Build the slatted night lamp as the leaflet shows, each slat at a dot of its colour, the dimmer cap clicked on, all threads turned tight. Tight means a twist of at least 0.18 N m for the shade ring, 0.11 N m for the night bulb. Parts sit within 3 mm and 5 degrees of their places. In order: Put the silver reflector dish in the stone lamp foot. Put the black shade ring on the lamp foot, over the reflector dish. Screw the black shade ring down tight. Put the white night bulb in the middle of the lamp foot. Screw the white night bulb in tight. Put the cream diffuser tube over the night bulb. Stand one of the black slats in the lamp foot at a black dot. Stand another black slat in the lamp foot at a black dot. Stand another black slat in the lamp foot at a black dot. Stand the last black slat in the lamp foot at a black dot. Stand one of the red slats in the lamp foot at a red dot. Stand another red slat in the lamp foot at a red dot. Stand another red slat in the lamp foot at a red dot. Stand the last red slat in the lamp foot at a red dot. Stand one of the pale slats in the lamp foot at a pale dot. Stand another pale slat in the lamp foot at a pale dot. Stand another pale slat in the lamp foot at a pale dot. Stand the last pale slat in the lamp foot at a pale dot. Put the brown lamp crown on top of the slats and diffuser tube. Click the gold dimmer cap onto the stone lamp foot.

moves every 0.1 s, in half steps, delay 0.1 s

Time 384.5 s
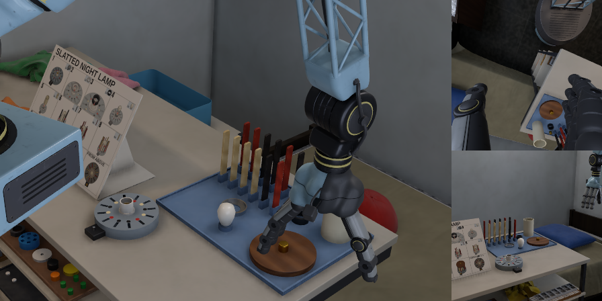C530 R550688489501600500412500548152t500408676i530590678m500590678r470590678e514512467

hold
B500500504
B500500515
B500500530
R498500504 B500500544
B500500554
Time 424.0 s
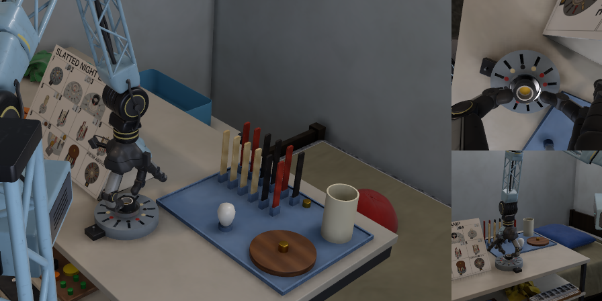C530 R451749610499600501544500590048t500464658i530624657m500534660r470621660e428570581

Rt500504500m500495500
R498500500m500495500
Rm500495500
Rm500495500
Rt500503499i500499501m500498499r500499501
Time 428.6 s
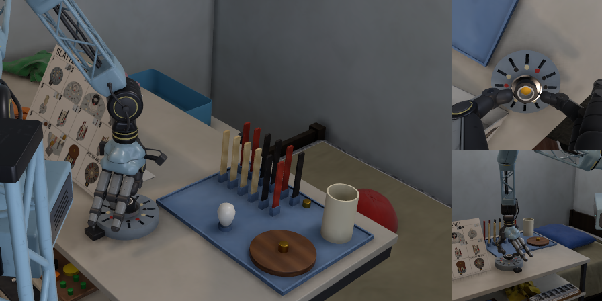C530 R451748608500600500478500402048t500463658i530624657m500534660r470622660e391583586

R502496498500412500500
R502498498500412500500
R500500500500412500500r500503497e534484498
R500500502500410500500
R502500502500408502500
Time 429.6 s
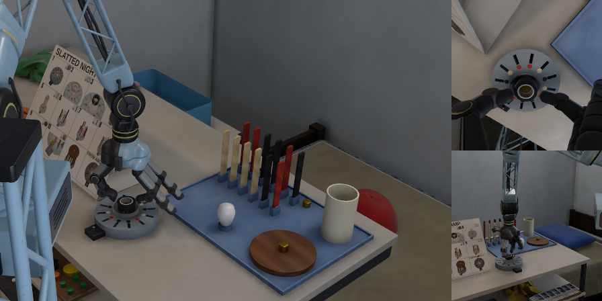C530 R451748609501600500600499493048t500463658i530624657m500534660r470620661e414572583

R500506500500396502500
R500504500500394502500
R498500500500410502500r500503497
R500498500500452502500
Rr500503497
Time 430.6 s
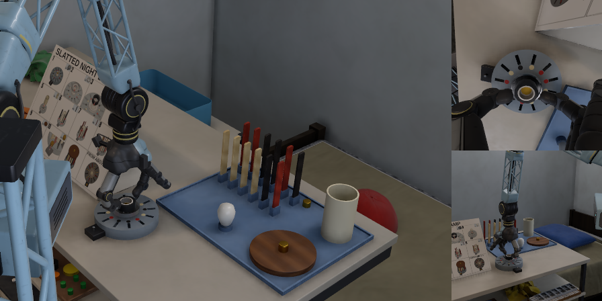C530 R451749609500600500559500580048t500463658i530624657m500534660r470615665e430570581

hold
Rr500505496
Rr500505496
Rr500505496
Rt500502500m500497500r500504497
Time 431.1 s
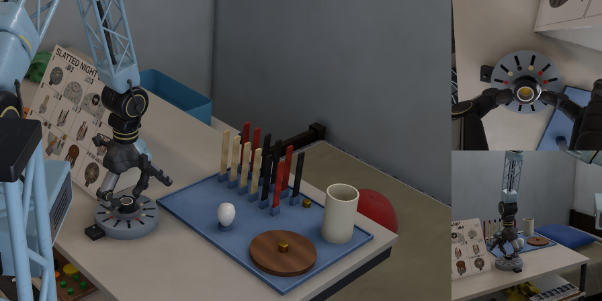C530 R451749610500600500560500580048t500463658i530624657m500534660r470622660e429570581

Rt500504500m500495500
Rm500495500
Rm500495500
Rt500505500m500495500
Rt500502499m500498499
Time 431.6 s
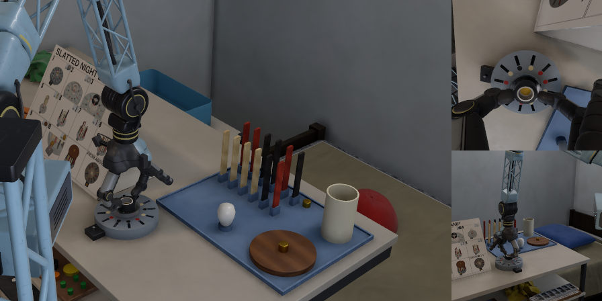C530 R451749610500600500560500580039t500466658i530624657m500529660r470624658e429570581

Rt500504499i500497502m500497498r500498501
Rt500505498i500493506m500494497r500494505
Ri500493506r500491507
Rt500507498i500492506m500493498r500492506
R502500500500516498500i500492506r500494504
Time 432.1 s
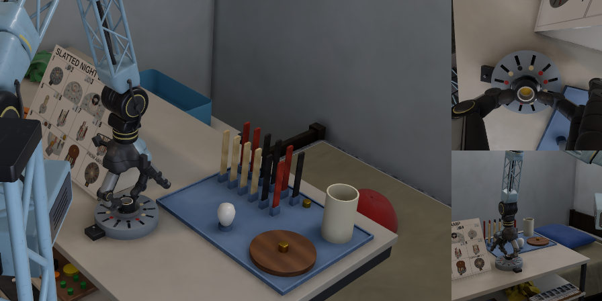C530 R451749610500600500560500580037t500467658i530618662m500527660r470613667e429570581

R502500500500560498500i500492506e467506507
R502502500500596498500i500492505m500493497r500501500
R502502500500612498500i500492505
R500502498500612498500i500492505r500503498
R500502498500608498500i500492505r500500499e438518512
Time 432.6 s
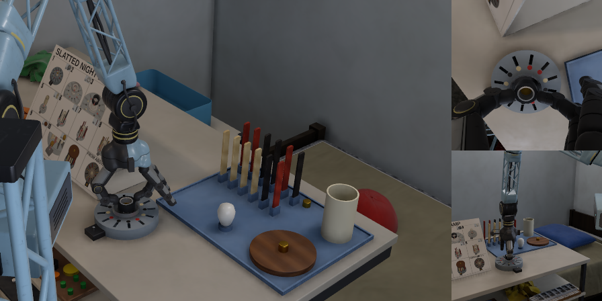C530 R451749609500600500597500523037t500468659i530606671m500527660r470607671e421572583

R500502498500604498500r500497502
R500502498500600498500
R500502498500596500500i500499500r500494503
R500502498500592500500r500498501e445524508
R498502498498590498500
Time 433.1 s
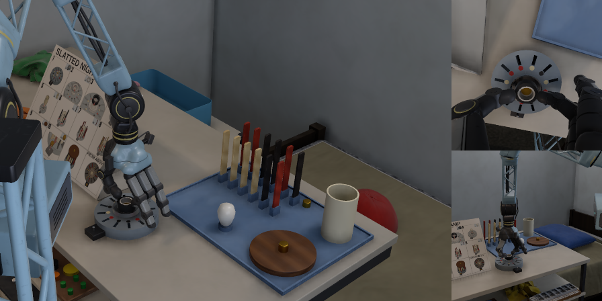C530 R451749609500600500576500435037t500468659i530599675m500528660r470603673e407576585

R498502500498588498500i500498501r500497501
R498502500500588498500
R498502500500586500500i500496501r500497501
R498502500500586500500r500496502e464522502
R498502500500586500500e449530503
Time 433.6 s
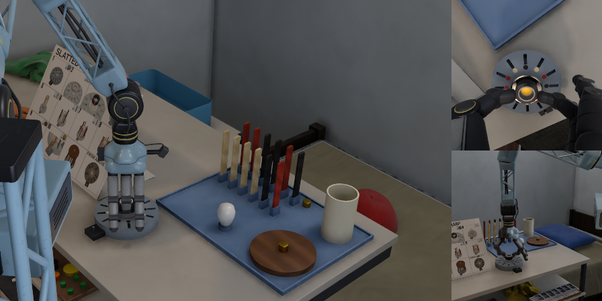C530 R451749609500600500497500400037t500469658i530595676m500529660r470599674e393583586

R496502500500586498500i500499501r500496502
R496502502498584498500
R496502502498584500500e464526500
R496502502500570500500e450540501
R496502502500538500500
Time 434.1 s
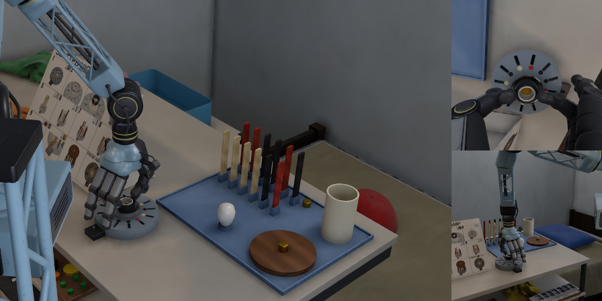C530 R450749609500600499433499426037t500469658i530595677m500529660r470596676e384588586

hold
hold
R500500500500500500500
hold
hold
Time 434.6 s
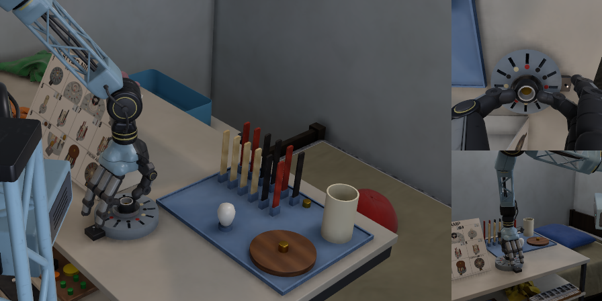C530 R450749609500600499425499434037t500468659i530595677m500528660r470596676e380592586

R500500500
Rt500505497r500499500
Rt500502499m500496499
Rt500499500m500500501r500501500
Rm500501500r500501500
Rt500499500
Rt500498500m500502500
Rt500497500i500509496m500504500r500508496
Rt500495500i500517491m500505500r500516491
Ri500521487r500521487
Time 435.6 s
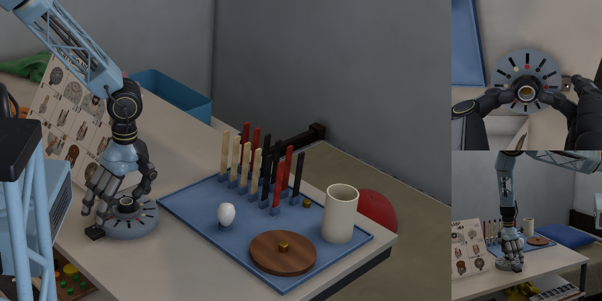C530 R450749609500600499425499433040t500467658i530596676m500530660r470597676e380591586

Ri500518487r500519486
Rt500499500i500514489r500513490
R500500498500478500500i500510492r500509493e526480501
R500498498500448500500r500505496e568448499
R500494498500428500500e575444496
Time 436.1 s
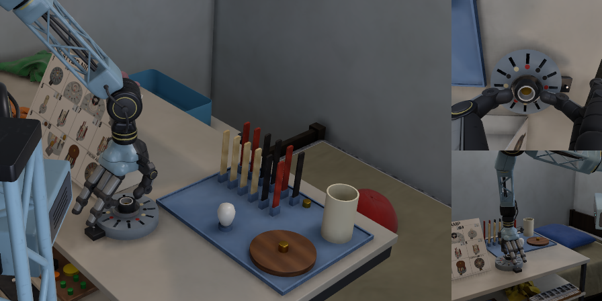C530 R450750609500600499429499429048t500463658i530622660m500534660r470622659e382590587

R502492500500420500500i500501499r500501499
R498494498500416502500
R498494498500414502500
R504496498500412500500
R502498498500412500500e537480496
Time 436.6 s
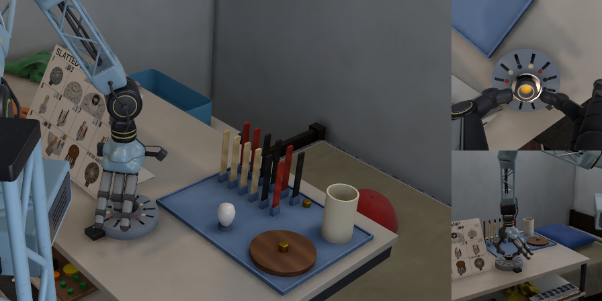C530 R450748609500600500496500400048t500463658i530624657m500534660r470624657e397579585

R498500500500410502500
R500500500500408502500
R502500500500406502500e549480493
R502498500500402500500
R500500500502400500500
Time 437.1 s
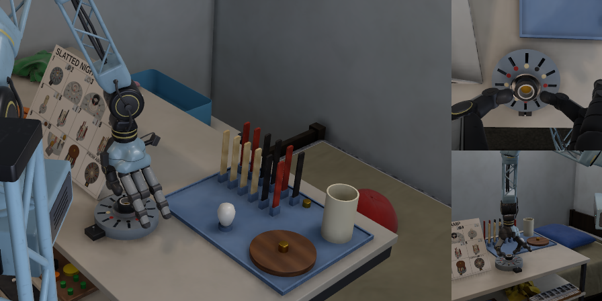C530 R451748609500600500572499431048t500463658i530625657m500534660r470624657e409574584

R502502500502396502500
R502506502500390502500
R500508502500388502500
R498506502500388502500
R500502500500390502500
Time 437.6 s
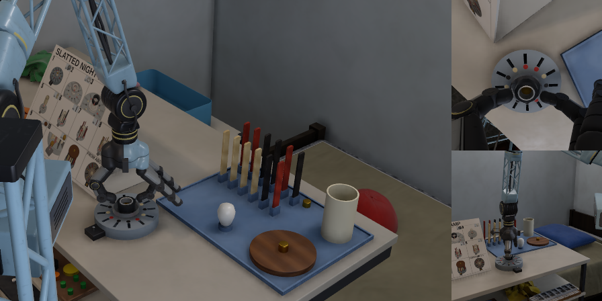C530 R451749609500600500597500523048t500463658i530625657m500534660r470624657e425571582

R500500500500398502500
R498500500500436500500
R500500500500476500500
hold
hold
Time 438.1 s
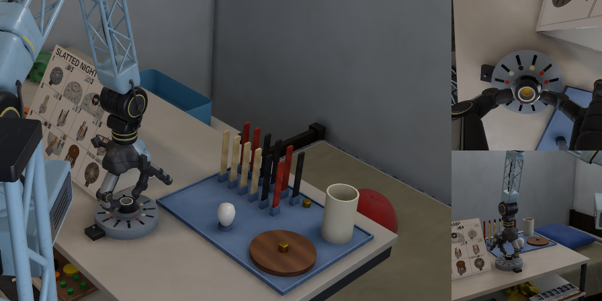C530 R450749609500600500558500582048t500463658i530625657m500534660r470624657e433570580

R502500502
R504500502500502500500
R502500502
hold
hold
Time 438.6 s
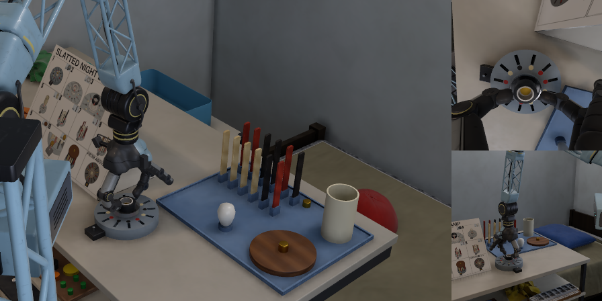C530 R451749610500600500559500581048t500463658i530625657m500534660r470624657e433570580

hold
Rt500503500m500496500
Rt500504500m500495500
Rm500495500
Rm500495500
Rt500503499m500499499
Rt500504498i500497503m500497498r500497503
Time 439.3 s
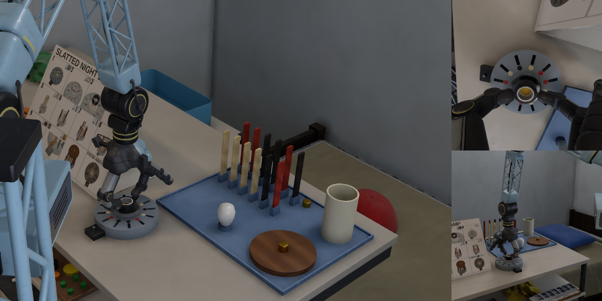C530 R451749610500600500559500581040t500466658i530625657m500529660r470624657e433570580

Rt500506498i500493506m500495498r500493506
Rt500507498m500494498
Ri500492506m500493498r500492506
Ri500492506r500492506
R502500502500526500500i500492506r500492506
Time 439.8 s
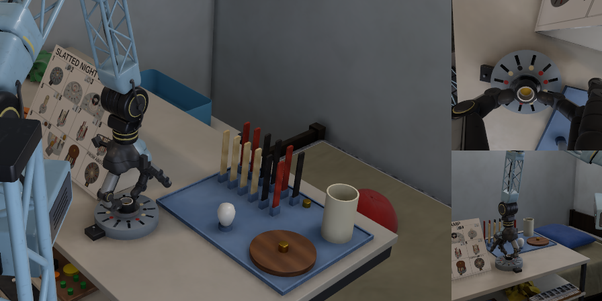C530 R451749610500600500559500581038t500467659i530618663m500528659r470618663e433570580

R502500500500570500500i500492505r500492505
R502500500500602500500t500507497i500492505r500492505e457506511
R502502500500612498500i500492505r500492505
R502502500500612498500i500492505r500492505
R502502500500614498500i500492504r500493504
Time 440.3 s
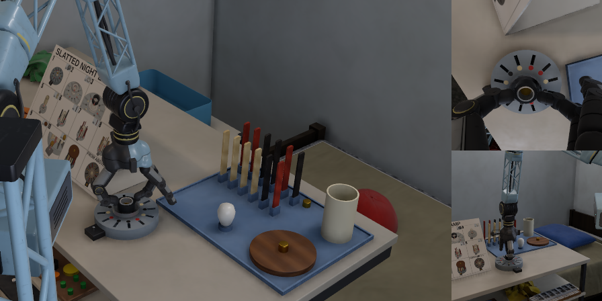C530 R451749609500600500596500529038t500467659i530606671m500528660r470606671e425571582

R502502500500612498500
R500502500500606498500
R500502500500602500500i500496502r500498501
R500502498498598500500
R500502498498594498500
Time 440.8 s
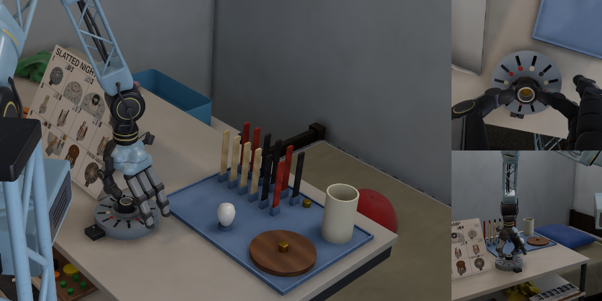C530 R451749609500600501576501435038t500467658i530598675m500528660r470599675e411575585

R498502498500592498500
R498502498500590498500
R498502500500588500500
R498502500500586500500e457524503
R498502500500586500500
